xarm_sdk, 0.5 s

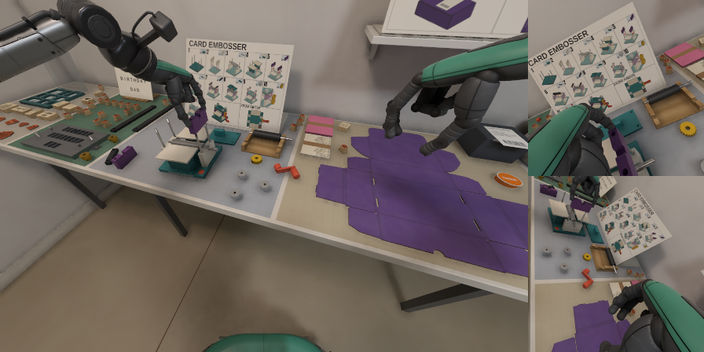R 429 -228 233, 0 0 -100, 87 49 0, 36, tips 15 21 124, 24 72 125, 6 72 125, -10 41 66, -21 39 60. L 629 176 171, -3 -20 -98, -98 20 -1, 47, tips 15 -6 124, 15 -91 126, 6 -45 62, -10 -43 56, -22 -42 51. Base. Head 0 32. Camera 198 0 388, 69 0 -72, 0 -100 0
right.set_servo_cartesian([429.4, -227.8, 232.6, 179.9, -0.1, 119.0])
right.set_gripper_position(322)
right.move_thumb(15.3, 21.0, 124.2)
right.move_index(23.9, 72.4, 125.1)
right.move_middle(5.9, 72.4, 125.3)
right.move_ring(-9.8, 40.6, 65.8)
right.move_little(-21.0, 39.1, 59.9)
left.set_servo_cartesian([629.0, 176.3, 171.3, -179.5, -11.6, -101.8])
left.set_gripper_position(414)
left.move_thumb(14.7, -6.1, 124.5)
left.move_index(14.9, -91.0, 125.7)
left.move_middle(6.4, -44.7, 62.3)
left.move_ring(-10.0, -43.1, 56.2)
left.move_little(-22.0, -42.2, 51.0)
base.move(0.0, 0.0, 0.0)
head.move(-0.1, 31.7)

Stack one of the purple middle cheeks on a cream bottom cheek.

right.move_thumb(15.4, 21.0, 124.2)
right.move_index(23.8, 72.4, 125.1)
right.move_middle(5.9, 72.4, 125.2)
right.move_ring(-9.9, 40.1, 65.0)
right.move_little(-20.7, 39.2, 60.1)
left.set_servo_cartesian([628.8, 175.7, 161.4, -179.5, -11.6, -101.8])
left.set_gripper_position(278)
left.move_thumb(16.3, -31.1, 122.4)
left.move_index(15.7, -66.1, 124.8)
left.move_middle(6.4, -44.7, 62.2)
left.move_ring(-10.1, -42.9, 56.0)
left.move_little(-21.6, -42.3, 51.0)
base.move(-0.1, 0.0, 0.0)
head.move(0.0, 31.7)
